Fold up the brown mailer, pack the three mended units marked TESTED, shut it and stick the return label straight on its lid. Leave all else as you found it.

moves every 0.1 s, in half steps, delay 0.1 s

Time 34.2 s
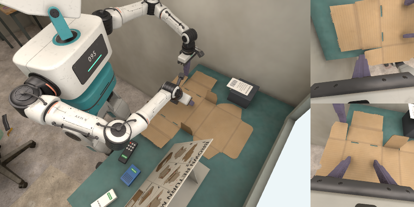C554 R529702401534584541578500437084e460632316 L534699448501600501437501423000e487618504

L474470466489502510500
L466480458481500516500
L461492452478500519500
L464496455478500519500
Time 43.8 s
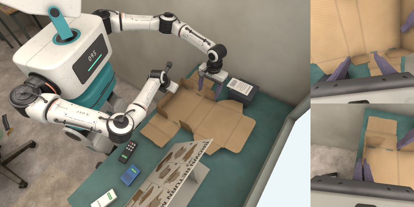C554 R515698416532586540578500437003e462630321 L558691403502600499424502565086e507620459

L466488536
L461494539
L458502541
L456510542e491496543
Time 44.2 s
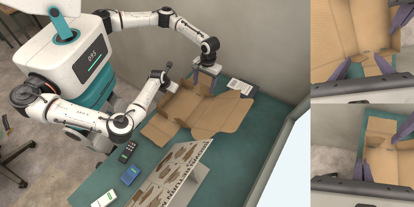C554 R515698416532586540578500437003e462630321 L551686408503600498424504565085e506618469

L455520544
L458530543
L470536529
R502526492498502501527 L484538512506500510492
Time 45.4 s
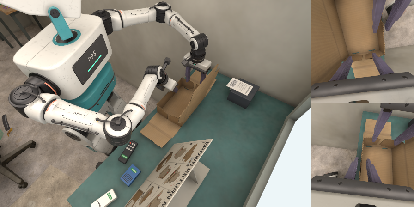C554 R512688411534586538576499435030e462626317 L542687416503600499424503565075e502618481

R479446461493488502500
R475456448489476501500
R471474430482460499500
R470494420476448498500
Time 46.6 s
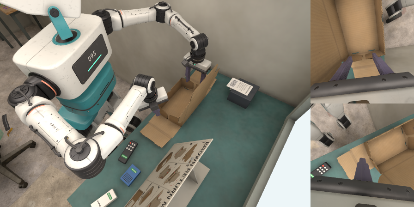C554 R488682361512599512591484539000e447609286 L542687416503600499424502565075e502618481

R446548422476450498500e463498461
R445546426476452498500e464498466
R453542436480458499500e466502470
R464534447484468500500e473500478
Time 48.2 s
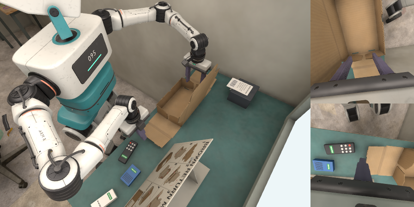C554 R474694341513599496565495576000e437609277 L542687416503600499424502565075e502618481

R516548496500494500500
R513540499500496500500
R511526505
R513506507
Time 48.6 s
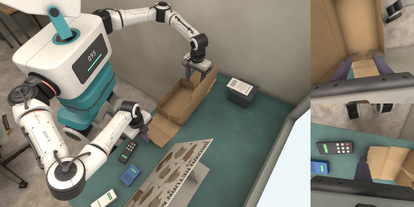C554 R476703341513599496562495578000e439614278 L542687416503600499424502565075e502618481

R510486509505498497500
R510470509510498494510
R516454517510498492500
R525440523508500494525
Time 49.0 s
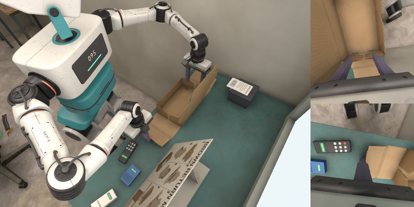C554 R478700342515599500561491579000e437613277 L542687416503600499424502565075e502618481

R531432531510498492500
R537432539513498489526
R542440546515498490500e510472509
R546450552515498490516e517480515
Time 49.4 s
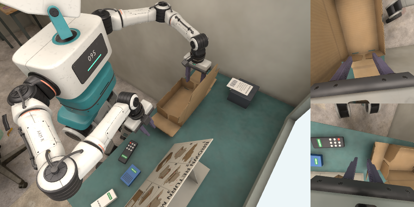C554 R483686349522597508559480578039e437608276 L542687416503600499424502565075e502618481

R548464554513498489500
R548480554513498489515
R550494555
R546510552
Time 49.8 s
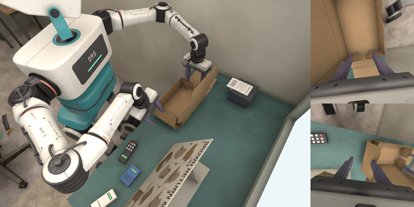C554 R494676362530593519556467576070e444606283 L542687416503600500424502565075e502618481

R543526549
R538538543
R532542535494500507500
R527542530486502513488
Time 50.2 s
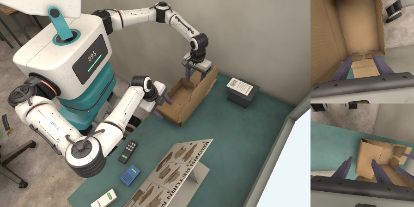C554 R501680371530593519556466576070e451609290 L542687416502600500424502565075e502618481

R521538522482502514500
R515536514481502516482
R509534506479502517500
R506534502476504519496
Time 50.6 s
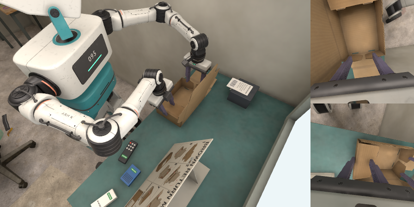C554 R505688377521597507560481578053e460610305 L542687416502600499424502565075e502618481

R503532497476504521500
R500534494476504521500
R497532489476504521500
R495526488476502519495
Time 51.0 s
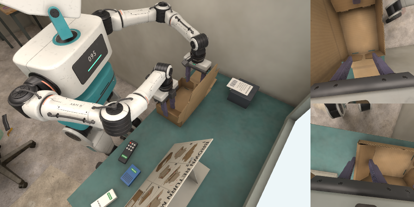C554 R505694377507599489563505577049e465612321 L542687416502600500424502565075e502618481

R493522486481502516500
R495520488489502510490
R497516489500500500490
R500514494510498492490
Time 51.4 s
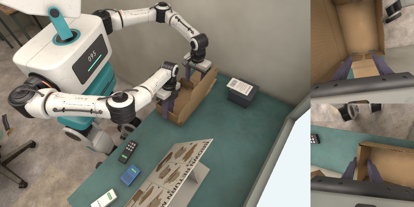C554 R503698374495597475563523574037e467614330 L542687416502600500424502565074e502618481

R498512491513498489490
R498510491516498488490
R500508494515498490490
R501506496512498493490
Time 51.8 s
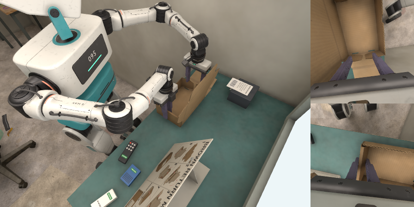C554 R503698374506599487563506577021e464613317 L542687416502600499424502565075e502618481

R499504496505500497490
R499504496500500500492
R501504496499500502494
R502504499499498502495
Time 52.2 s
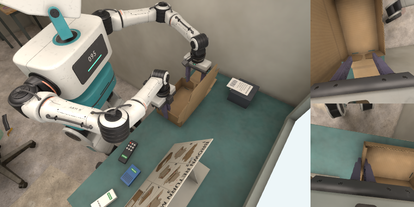C554 R503698373509599492563501578009e463613314 L542687416502600500424502565075e502618481

R502504499499498502495
hold
R502504499499500502507 L499526498500502506508
L492504492496500509500
L479480478490500514500
L458466456479500523500
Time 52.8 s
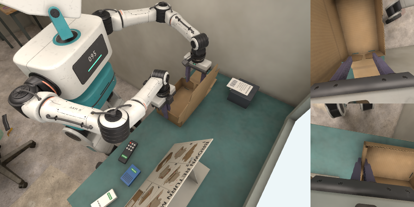C554 R503698373509599491563501578009e463613314 L540686415499600497424501565079e502618481

L438462436467500531500
L427470425457498536500
L422478419454496540500e491526512
L419484415454498542500e490534508
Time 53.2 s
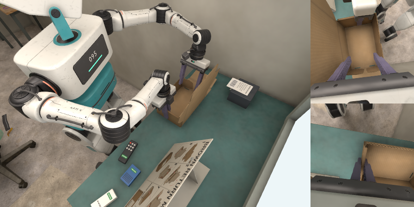C554 R503698373509599492563501578009e463613314 L527679400477593471423501564083e501622483

L419488415454498540500e489546503
L425502416457498536500e486556498
L432516420461498531500e486560490
L448522437471500523500
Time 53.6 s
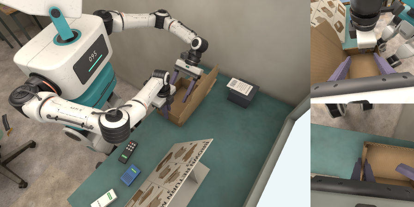C554 R503698373509599492563501578009e463613314 L510678382454568443422500563083e498633482

L464524457484500514500
L481526478
L496530493498500501500
R502504501 L500532500
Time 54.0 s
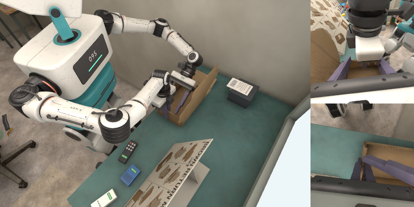C554 R503698373509599492563501578009e463613314 L503682373449558436422500562083e497639479

R503504503 L500532500
L500542500
R503502503500500500507 L498552499
L497554497
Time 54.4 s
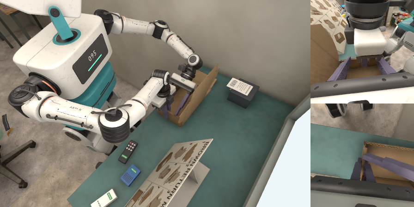C554 R503698373509599491563501578010e463613314 L504685374448555435422500563083e496641478

L493552496
R505502505
L493544496
R503502503 L494516498
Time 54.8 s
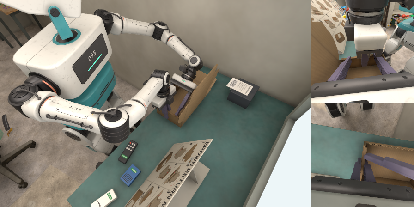C554 R503698373509599491563501578010e463613314 L504686374447554434422500563083e496642478

L496490501e505478512
R502502501 L494484500
L498488499
hold
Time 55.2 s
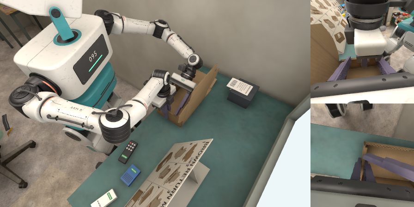C554 R503698373509599491563501578010e463613314 L503684374448556436422500563083e497640479

hold
hold
hold
L500498500
L498498499
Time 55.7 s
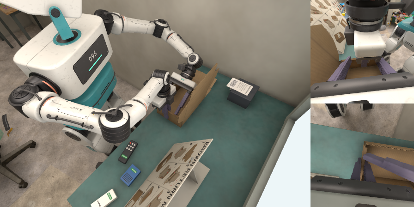C554 R503698373509599491563501578009e463613314 L503684374449557436422500563083e497639479

L498498499
hold
hold
R500502500499500502490 L505486505
L511472513500498500460
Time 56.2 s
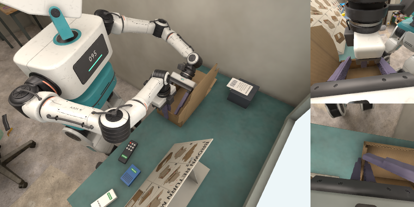C554 R503698373509599491563501578009e463613314 L503684374449557436422500563083e497639480

L521470528506492500460
R498502499 L531478546512482501460
R494502490 L540482558522466504500
R490502477 L544484568530454506500
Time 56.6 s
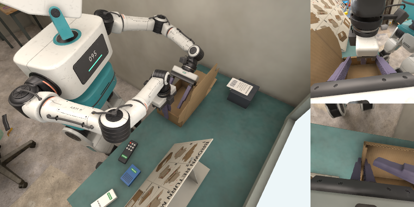C554 R503698373509599492563501578009e463613314 L508678380453560435418497557083e496635485

R486502465 L545484572533446507460
R483502462 L545488572536444505460
R484502467 L551494572538442506460e481452540
R487502472 L560498572538442506467e489458524
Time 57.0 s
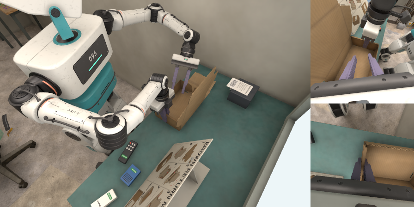C554 R500698367509599492563501578009e461612308 L517674396476574438403484518033e490625499

R492502481 L568506572535442507500e494472513
L576512574535442507500e504478499
L581516575538444506500
L582518573536446505500
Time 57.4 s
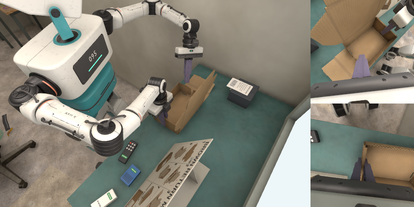C554 R499698363509599492563501578009e459612304 L534675414498590457409481464000e490617501

L577526570532450504500
L573536569528458503500
L567550567522468504500
L562560564516476502500
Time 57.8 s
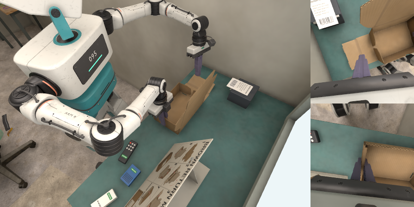C554 R499698363509599492563501578009e459612304 L549681428505597478426489434000e493617497

L553560557510484501500
L542548544508488500500
L524526525
hold
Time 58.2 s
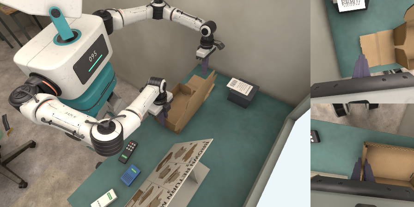C554 R499698363509599492563501578009e459612304 L560693441505599488437494423000e496620493

L500502500501500498500
hold
L500504500
L500522500
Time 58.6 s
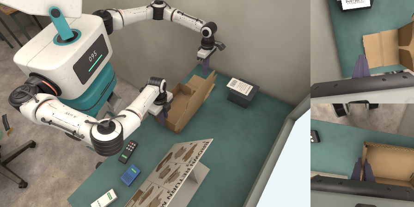C554 R499698363509599492563501578009e459612304 L561694442506599488437495422000e496621493

L500542500
L500546500e502510494
L500538500
L497522495
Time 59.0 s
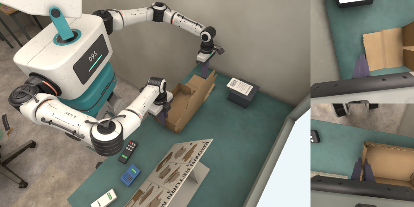C554 R499698363509599492563501578009e459612304 L561702442506599488437495422000e496623491

L492506490
L492484490495500503500
L492466492492502508510
L488450484492502508500
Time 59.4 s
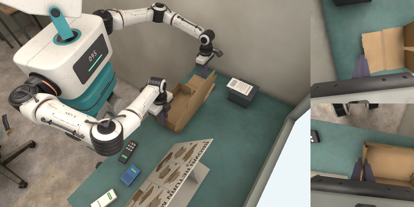C554 R499698363509599492563501578009e459612304 L560702441506599487437493422000e496623492

L482438475492502506525
L474432466489502510500
L465432460487502511520
L462438455486502513500
